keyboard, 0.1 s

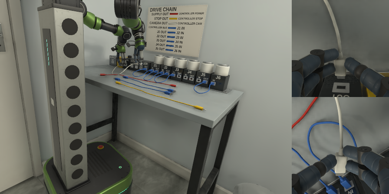R -36 145 1147, 1 99 17, -41 -15 90, 8, tips 0 -13 144, 12 12 146, -12 13 146. L -176 195 1341, 10 99 -3, -69 9 72, 8, tips 0 14 145, 12 -11 146, -12 -13 147. Base. Camera 1062, 3 32 95, 100 -8 0

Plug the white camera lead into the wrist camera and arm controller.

R> x8 L> d3 r2 w3 x8
